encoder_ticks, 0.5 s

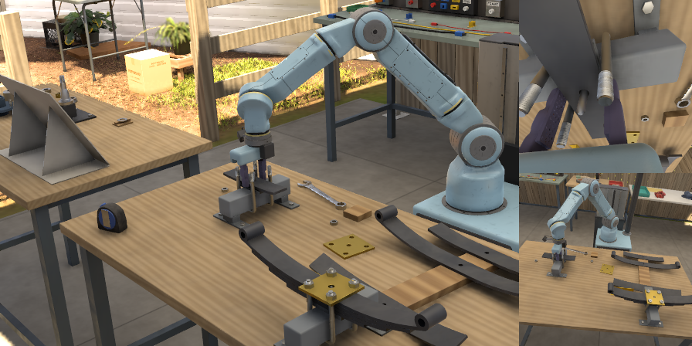R joints 39 36 8 88 -22 65 -138, 528 -308 91, 1 1 -100, -100 0 -1, 44. Torso joints 475. Camera 1645 1115 824, -57 -73 -37, -77 64 -7
2487,2459,2136,3052,1795,2791,481,44,475

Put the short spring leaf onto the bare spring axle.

2488,2463,2136,3054,1797,2783,484,59,475
